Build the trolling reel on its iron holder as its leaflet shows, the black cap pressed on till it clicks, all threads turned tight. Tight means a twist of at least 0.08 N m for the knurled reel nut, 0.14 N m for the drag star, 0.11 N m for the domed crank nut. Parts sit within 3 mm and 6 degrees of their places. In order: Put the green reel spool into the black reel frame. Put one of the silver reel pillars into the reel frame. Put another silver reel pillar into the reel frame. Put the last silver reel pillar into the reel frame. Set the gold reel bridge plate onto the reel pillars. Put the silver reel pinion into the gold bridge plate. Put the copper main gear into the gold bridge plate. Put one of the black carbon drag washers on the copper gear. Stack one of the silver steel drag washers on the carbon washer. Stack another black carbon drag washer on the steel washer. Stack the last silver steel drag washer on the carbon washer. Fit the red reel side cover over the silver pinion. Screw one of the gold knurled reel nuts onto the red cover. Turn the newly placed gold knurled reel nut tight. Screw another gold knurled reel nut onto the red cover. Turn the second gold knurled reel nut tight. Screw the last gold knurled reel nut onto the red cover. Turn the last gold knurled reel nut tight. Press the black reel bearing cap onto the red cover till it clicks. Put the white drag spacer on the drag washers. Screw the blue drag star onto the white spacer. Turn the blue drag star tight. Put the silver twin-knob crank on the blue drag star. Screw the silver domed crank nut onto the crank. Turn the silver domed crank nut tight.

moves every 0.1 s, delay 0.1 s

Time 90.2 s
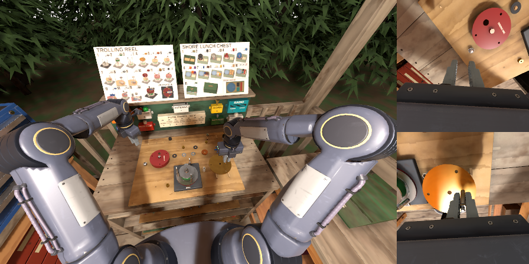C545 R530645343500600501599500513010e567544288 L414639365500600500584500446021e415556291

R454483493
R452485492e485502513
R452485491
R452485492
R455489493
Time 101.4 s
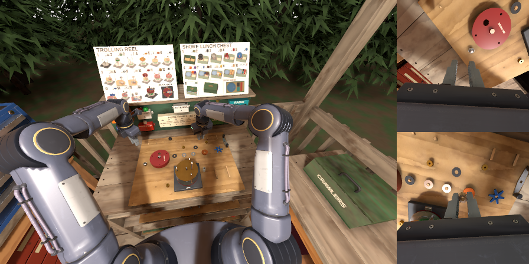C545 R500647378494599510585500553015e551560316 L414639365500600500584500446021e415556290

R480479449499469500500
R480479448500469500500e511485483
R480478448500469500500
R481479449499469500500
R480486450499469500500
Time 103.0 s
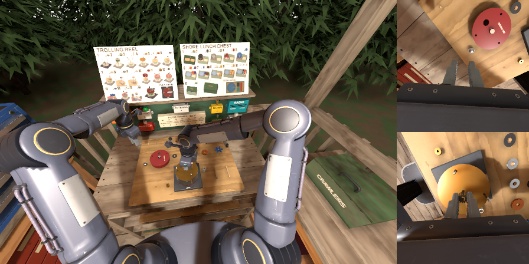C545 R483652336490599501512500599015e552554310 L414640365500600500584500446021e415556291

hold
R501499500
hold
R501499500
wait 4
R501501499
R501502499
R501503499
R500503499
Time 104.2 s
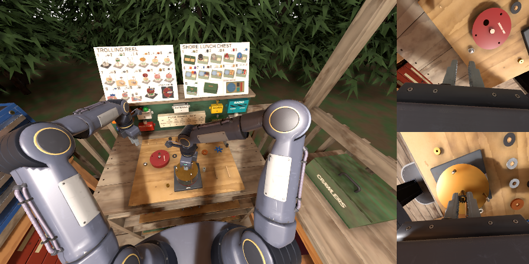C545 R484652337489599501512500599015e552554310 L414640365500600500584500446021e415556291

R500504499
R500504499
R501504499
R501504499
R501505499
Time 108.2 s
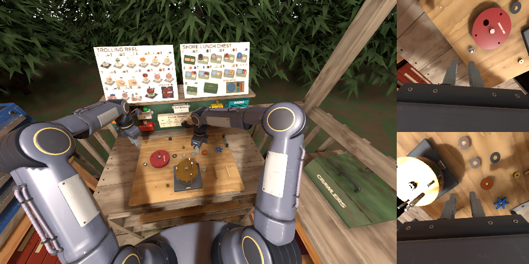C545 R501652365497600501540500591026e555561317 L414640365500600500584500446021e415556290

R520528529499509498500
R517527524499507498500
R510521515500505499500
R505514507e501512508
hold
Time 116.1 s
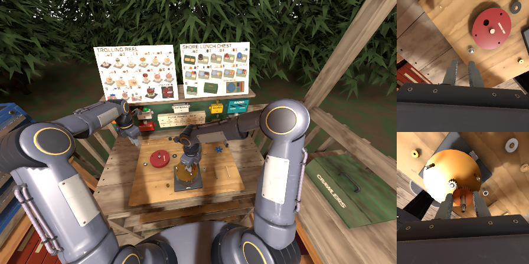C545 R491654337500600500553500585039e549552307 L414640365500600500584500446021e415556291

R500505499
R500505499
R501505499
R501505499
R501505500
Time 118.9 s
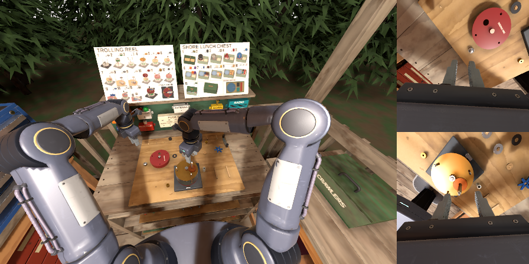C545 R491634344500600500553500585047e552550304 L414640366500600500584500446021e415556291

R503527543
R503530542
R504531543
R503530543
R503531544
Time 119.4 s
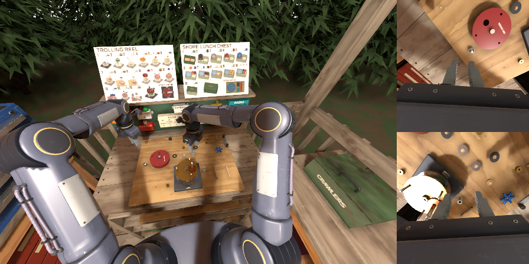C545 R493648366500600499553501585047e546563319 L414640365500600500584500446021e415556290

R503530543
R503531540
R503529535
R502525525
R501519514
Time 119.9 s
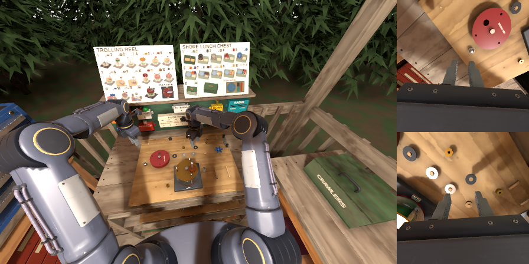C545 R494664387500600499553501585047e540580330 L414640365500600500584500446021e415556290

R500512506
hold
hold
R501499499
hold
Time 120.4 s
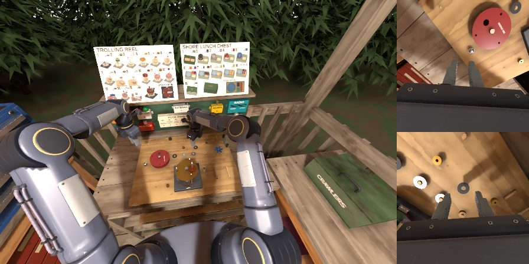C545 R494669390500600499553500585047e539583331 L414640365500600500584500446021e415556290

R501505499
R501514500e500510504
R501521500e501515506
R501521500501500500500
R501518498
R500512499
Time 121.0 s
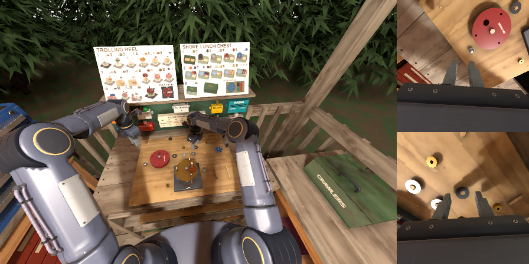C545 R494677390500600500553500585047e539587333 L414640365500600500584500446021e415556290

R500506499
R501502499
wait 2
R501500499500500500460
R501500499500500500460
R501500499500500500460
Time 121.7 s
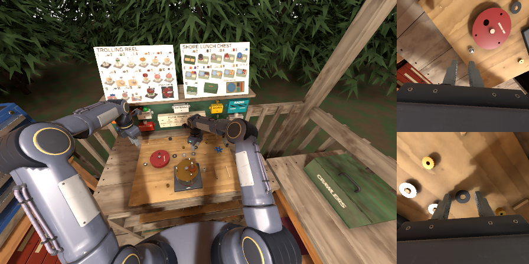C545 R494680390500600500553500585047e539588334 L414640365500600500584500446021e415556290

hold
R500501499500500500467
hold
R500496497
R500483493500499500500
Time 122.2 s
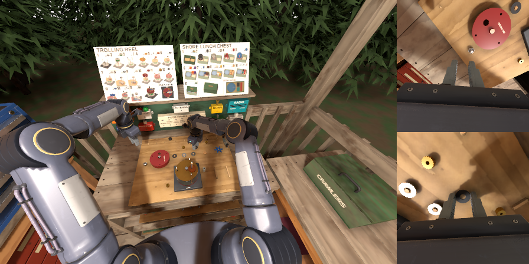C545 R494679390500600500553500585029e539588334 L414640365500600500584500446021e415556290

R500469487500497500500
R499462476500494500500
R498462467500492500500
R498464462500491500500
R498465458499491500500
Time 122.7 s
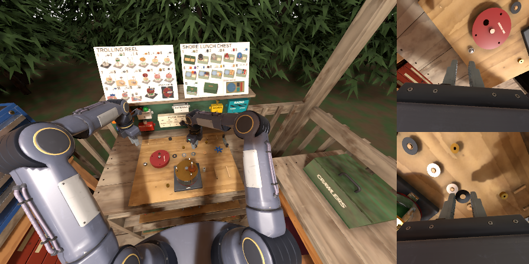C545 R493662377500600501544499590029e544571325 L414640365500600500584500446021e415556290

R498466457499491500500
R498466457499490500500
R498466458499490500500
R498466458500490500500
R498465458500490500500
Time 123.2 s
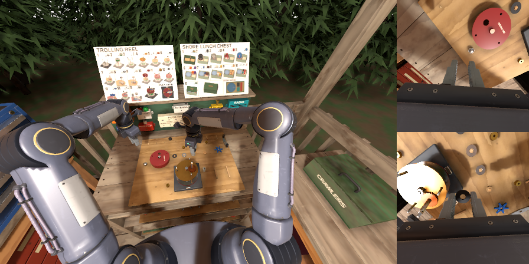C545 R492644356500600501527500596029e551556312 L414640365500600500584500446021e415556290

R498470458499490500500e512482478
R498483460499491500500e510488483
R499495465499492500500e506492488
R499507479e501498497
R499512492500498500500e498502504
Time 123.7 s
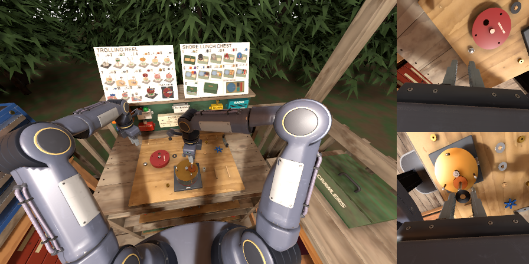C545 R491637338500600500513500599029e555550303 L414640365500600500584500446021e415556291

R500509498
R501503499
hold
R501499499
hold
R501501499
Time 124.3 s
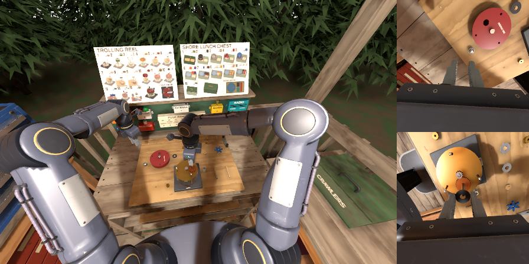C545 R491640337500600500512500599029e555550304 L414640365500600500584500446021e415556291

R502503499
R502505499
R501505500
R500505499
R500505499
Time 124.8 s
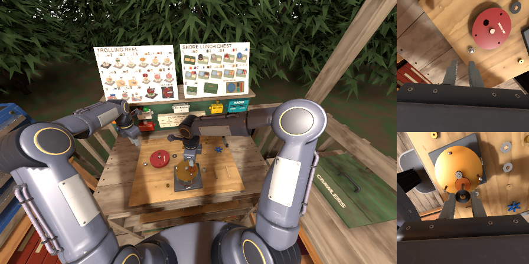C545 R491643338500600500512500599029e554551305 L414640365500600500584500446021e415556291

R500504499
R500502499
R501501499
hold
R501500499
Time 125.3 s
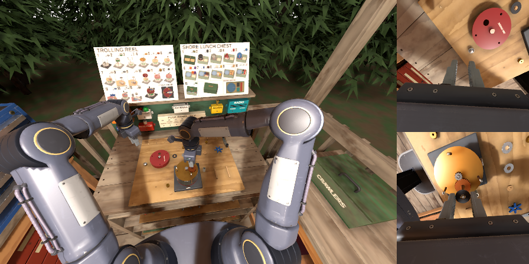C545 R491644338500600500512500599029e554551306 L414640365500600500584500446021e415556291

R500500499
R501501499
hold
R501501499
R500502499
R500504499
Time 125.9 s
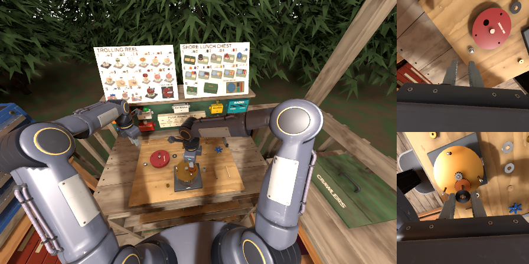C545 R491645338500600500512500599029e554551306 L414640365500600500584500446021e415556291

R500505499
R501505499
R501505499
R501505499
R501505499
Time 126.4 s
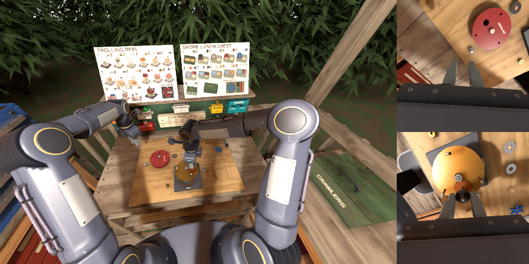C545 R491648337500600500512500599029e553552307 L414640365500600500584500446021e415556291

R501505499
R501505499
R501505499
R500505499
R500505499
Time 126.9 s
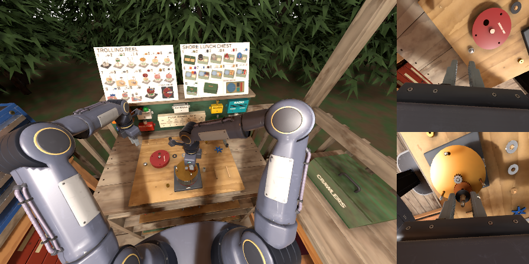C545 R491651338500600500513500599029e552553308 L414640365500600500584500446021e415556291

R501505499
R501505499
R501505499
R500505499
R501505499
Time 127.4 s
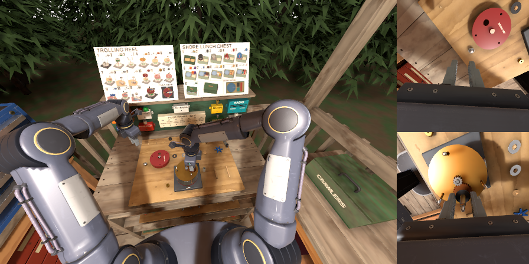C545 R491654337500600500512500599029e552554309 L414640365500600500584500446021e415556291

R501505499
R501505499
R501505499
R500504499
R500502499
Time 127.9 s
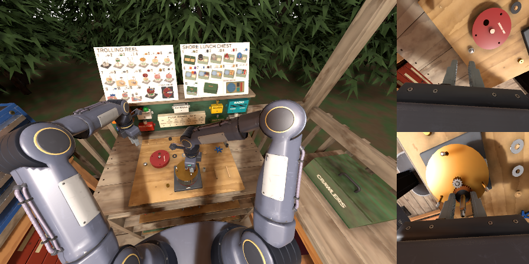C545 R491657337500600500512500599029e551555311 L414640365500600500584500446021e415556291

hold
hold
R501500499500500500515
hold
hold
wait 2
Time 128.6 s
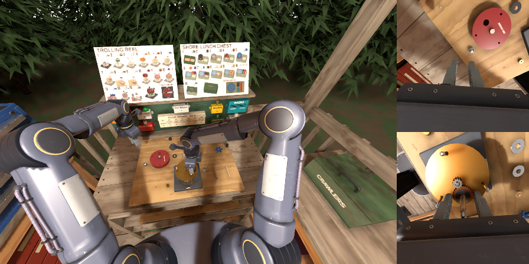C545 R491657337500600500512500599044e551555311 L414640365500600500584500446021e415556291

hold
R500495499
R500481499
R500466499
R501454499
R499453503
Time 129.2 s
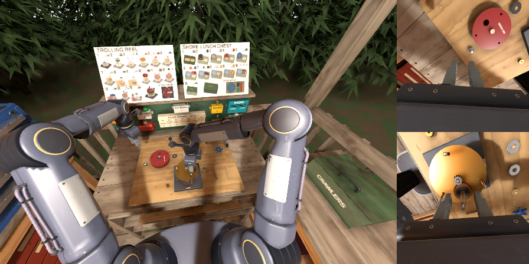C545 R491647337500600500512500599044e554551305 L414640365500600500584500446021e415556291

R495462513500501500500
R490480524500502500500
R487506531500502500500
R485527535500502500500
R485535535500503500500
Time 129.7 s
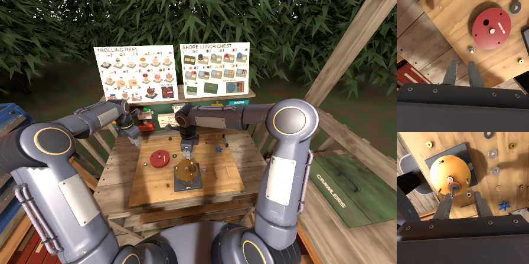C545 R487638348500600500515500599044e549555311 L414640365500600500584500446021e415556291

R485536536500503500500
R486535534501502500500e479533528
R486536533501502500500
R488535530501503500500
R490532525
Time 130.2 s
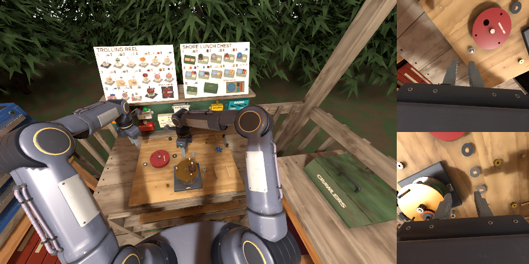C545 R479656367500600499519501598044e537571325 L414640365500600500584500446021e415556290

R493525516
R497518508
R500508503
R501502500
hold
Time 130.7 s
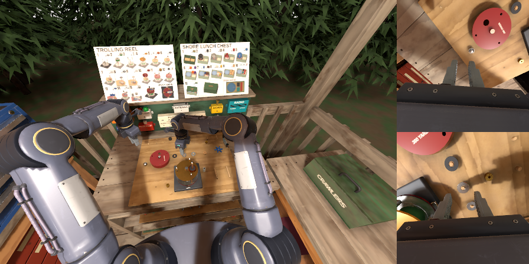C545 R476666373500600500521500598044e533578328 L414640365500600500584500446021e415556290

hold
R500508499500501500500
R500517500
R500522500
R501521499500500501500
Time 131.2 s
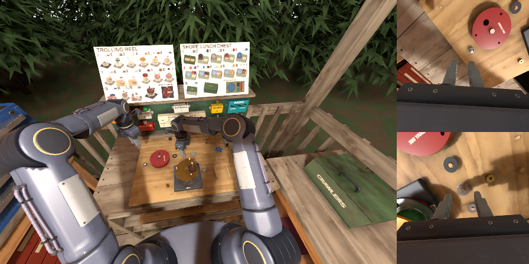C545 R476670373501600500521500598044e532579329 L414640365500600500584500446021e415556290

R501516498
R501510499
hold
R501501499
hold
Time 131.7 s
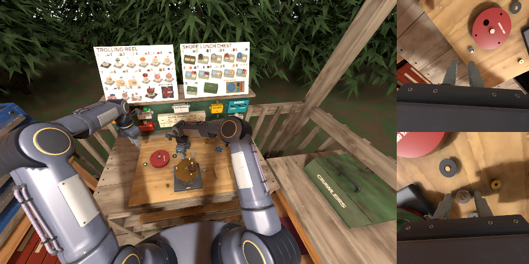C545 R476678373500600500521500598044e532583330 L414640365500600500584500446021e415556290

hold
R501499500500500500460
R501499499500500500460
R501499499500500500460
hold
hold
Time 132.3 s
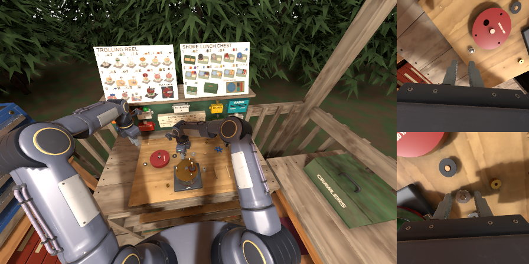C545 R476678373500600500521500598031e532583331 L414640365500600500584500446021e415556290

R500500499500500500469
R500497499
R501484499
R501468499501500500500
R501455498
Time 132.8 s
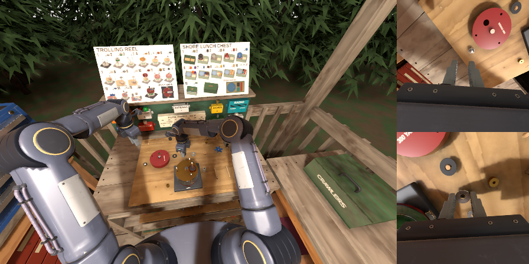C545 R476671373500600500521500598028e532580329 L414640365500600500584500446021e415556290

R502449494500499500500
R506450486
R511454476500498500500e519472484
R516461465500498500500
R519469457500497500500
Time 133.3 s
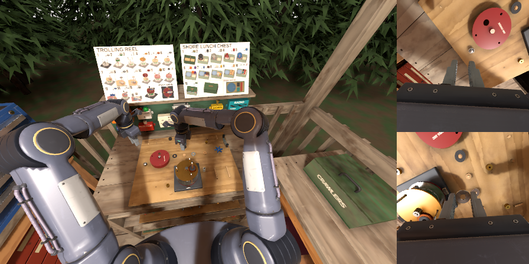C545 R480647364500600501519499598028e541564320 L414640365500600500584500446021e415556290

R520474453499497500500
R520477453499497500500
R518483456499497500500
R517490460499497499500
R512501471
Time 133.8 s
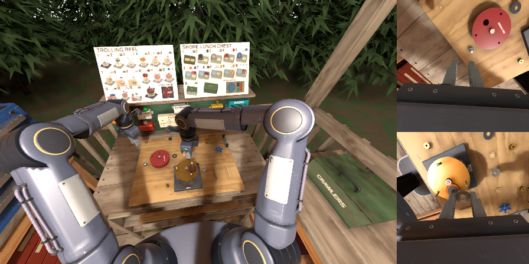C545 R489637342500600501513499599028e553551305 L414640365500600500584500446021e415556291

R507509484
R503509494
hold
hold
hold
R500500499
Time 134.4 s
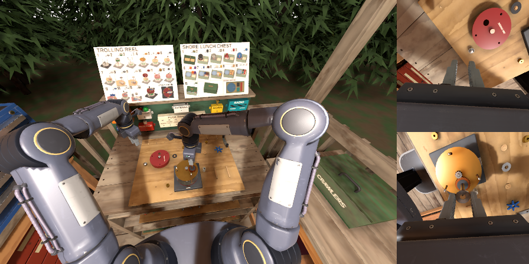C545 R491640338500600500513500599028e554550304 L414640365500600500584500446021e415556291

R500502499
R500503499
R501504498
R501505499
R501506499
